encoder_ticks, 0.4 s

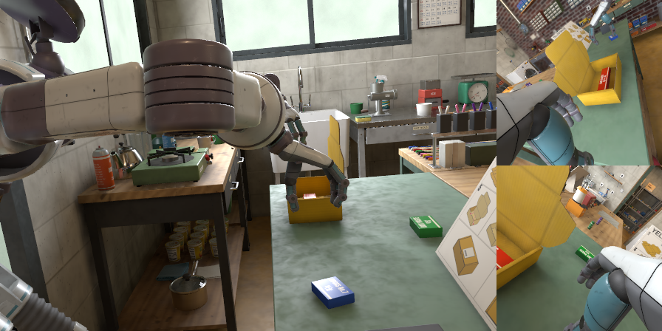R joints 126 47 -108 119 48 -71 88, 724 -133 934, 4 0 -100, 100 -9 4, 81, tips 21 7 153, 30 108 155, 6 109 155. L joints 96 53 -54 67 108 -80 -63, 832 420 969, 3 -9 -100, -33 94 -9, 60, tips 22 -18 153, 30 -98 155, 6 -98 154. Torso joints 417. Base. Camera 388 -1119 1280, 17 96 -23, 98 -20 -9
3485,2583,824,3400,2597,1237,3046,81,21,7,153,30,108,155,6,109,155,3135,2655,1438,2809,3275,1138,1329,60,22,-18,153,30,-98,155,6,-98,154,417,0,0,2048

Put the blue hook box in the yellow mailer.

3499,2730,803,3443,2607,1318,2925,81,21,7,153,30,109,155,5,109,155,3135,2655,1438,2809,3275,1138,1329,60,22,-18,153,30,-98,155,6,-99,155,417,0,0,2048
